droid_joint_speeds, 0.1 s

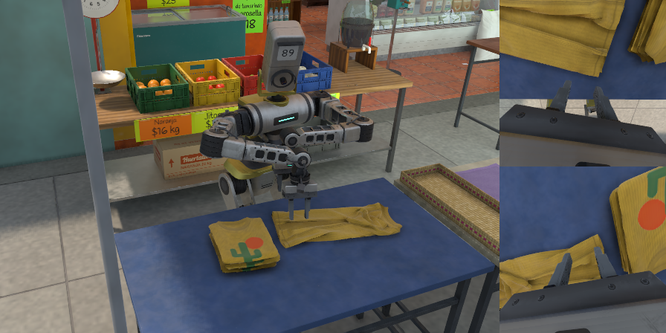R joints 107 43 -110 110 89 -78 -91, 446 -177 124, 16 -7 -98, -38 -92 0, 43. L joints 91 -5 -89 104 -89 91 86, 272 -103 124, 0 0 -100, -39 -92 0, 43. Torso joints 347. Base. Camera 1537 -1096 1091, -73 48 -48, 54 84 2

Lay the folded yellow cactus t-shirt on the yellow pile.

[-0.10, 0.04, -0.04, -0.02, -0.07, 0.08, -0.04, 0.61, -0.08, -0.06, -0.10, -0.04, -0.10, -0.08, 0.02, 0.61, 0.000, 0.000, 0.000, 0.00]
